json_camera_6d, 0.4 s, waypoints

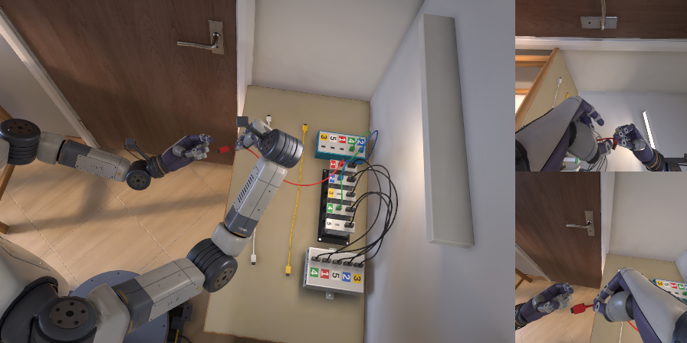R -49 -72 1050, -60 34 72, 24 -78 57, 0, tips 14 40 125, 19 49 125, 7 45 63, -10 43 56, -22 42 51. L -146 -74 1093, 82 -3 -56, -42 64 -64, 17, tips 15 -24 124, 15 -68 125, 7 -43 74, -10 -40 66, -21 -39 59. Base. Camera 2000, 4 -40 -91
{"right": {"position": [-0.049, -0.072, 1.050], "rotation": [-0.762, -0.519, -0.386, 0.242, -0.782, 0.574], "gripper": 0.000, "thumb": [0.014, 0.040, 0.125], "index": [0.019, 0.049, 0.125], "middle": [0.007, 0.045, 0.063], "ring": [-0.010, 0.043, 0.056], "little": [-0.022, 0.042, 0.051]}, "left": {"position": [-0.146, -0.074, 1.093], "rotation": [-0.383, -0.765, -0.519, -0.417, 0.644, -0.642], "gripper": 0.017, "thumb": [0.015, -0.024, 0.124], "index": [0.015, -0.068, 0.125], "middle": [0.007, -0.043, 0.074], "ring": [-0.010, -0.040, 0.066], "little": [-0.021, -0.039, 0.059]}, "base": [0.000, 0.000, 0.000]}

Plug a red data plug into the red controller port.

{"right": {"position": [-0.049, -0.072, 1.050], "rotation": [-0.762, -0.519, -0.388, 0.243, -0.784, 0.571], "gripper": 0.000, "thumb": [0.016, 0.058, 0.119], "index": [0.020, 0.034, 0.119], "middle": [0.007, 0.045, 0.063], "ring": [-0.010, 0.043, 0.055], "little": [-0.022, 0.042, 0.051]}, "left": {"position": [-0.135, -0.074, 1.086], "rotation": [-0.387, -0.637, -0.667, -0.313, 0.771, -0.555], "gripper": 0.008, "thumb": [0.015, -0.026, 0.125], "index": [0.016, -0.068, 0.125], "middle": [0.006, -0.043, 0.074], "ring": [-0.010, -0.040, 0.067], "little": [-0.021, -0.039, 0.060]}, "base": [0.000, 0.000, -0.001]}
